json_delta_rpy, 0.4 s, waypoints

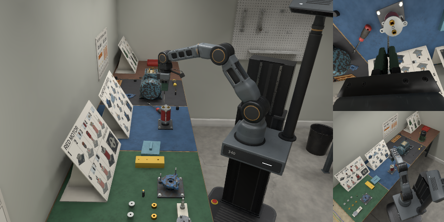R 23 -538 240, 0 -1 -100, 91 42 0, 8. Base. Camera 1317 209 840, -78 -44 -45, -51 86 4

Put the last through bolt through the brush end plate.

{"arm": {"position": {"x": -23.3, "y": 0.2, "z": -16.0}, "rotation": {"roll": 0.2, "pitch": 0.5, "yaw": 4.0}, "grip": 0.00}, "base": {"forward": 0.1, "left": 0.0, "turn_left": 0.0}}
